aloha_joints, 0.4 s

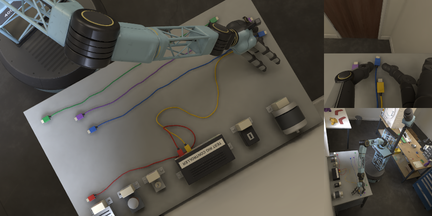R joints -3 66 38 88 2 2 30, 801 516 35, 30 63 -72, 93 -37 6, 20, tips 0 -23 176, 30 123 158, 0 20 178, -30 122 159. Torso joints 527. Base. Camera 820 -11 1486, -6 6 -100, 72 70 0
[-0.049, 1.151, 0.662, 1.530, 0.026, 0.033, 0.519, 0.13, 0.000, -0.023, 0.176, 0.030, 0.123, 0.158, 0.000, 0.020, 0.178, -0.030, 0.122, 0.159, 0.527, 0.000, 0.000, 0.000]

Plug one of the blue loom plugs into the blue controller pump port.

[-0.054, 1.172, 0.658, 1.521, 0.024, 0.020, 0.514, 0.13, 0.000, -0.023, 0.176, 0.030, 0.126, 0.156, 0.000, 0.021, 0.178, -0.030, 0.126, 0.156, 0.527, 0.000, 0.000, 0.000]
